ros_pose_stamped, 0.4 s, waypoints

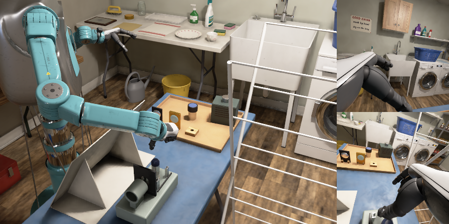R 383 -499 194, -9 40 -91, 96 27 3, 47, tips 15 4 124, 15 89 125, 6 44 74. L 410 167 331, 77 -34 -54, -55 -78 -30, 96, tips 15 12 123, 21 -106 124, 4 -106 125. Base. Camera 123 -1422 909, 25 82 -52, 96 -29 0
right_pose: {position: {x: 0.3831, y: -0.4992, z: 0.1943}, orientation: {x: -0.588, y: -0.781, z: -0.137, w: 0.159}}
right_gripper: {position: 0.0471}
right_thumb: {thumb_x: 0.0149, thumb_y: 0.0045, thumb_z: 0.1245}
right_index: {index_x: 0.0147, index_y: 0.0894, index_z: 0.1254}
right_middle: {middle_x: 0.0061, middle_y: 0.0437, middle_z: 0.0743}
left_pose: {position: {x: 0.4095, y: 0.1671, z: 0.3314}, orientation: {x: 0.813, y: -0.332, z: 0.479, w: 0.012}}
left_gripper: {position: 0.0960}
left_thumb: {thumb_x: 0.0151, thumb_y: 0.0119, thumb_z: 0.1231}
left_index: {index_x: 0.0212, index_y: -0.1056, index_z: 0.1243}
left_middle: {middle_x: 0.0041, middle_y: -0.1062, middle_z: 0.1253}
base: {forward: 0.0000, left: 0.0000, turn_left: 0.000}

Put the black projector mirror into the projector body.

right_pose: {position: {x: 0.4328, y: -0.4249, z: 0.2086}, orientation: {x: -0.410, y: -0.902, z: -0.059, w: 0.123}}
right_gripper: {position: 0.0477}
right_thumb: {thumb_x: 0.0150, thumb_y: 0.0038, thumb_z: 0.1244}
right_index: {index_x: 0.0147, index_y: 0.0897, index_z: 0.1254}
right_middle: {middle_x: 0.0061, middle_y: 0.0437, middle_z: 0.0744}
left_pose: {position: {x: 0.4095, y: 0.1671, z: 0.3315}, orientation: {x: 0.813, y: -0.332, z: 0.479, w: 0.012}}
base: {forward: -0.0002, left: -0.0002, turn_left: 0.000}
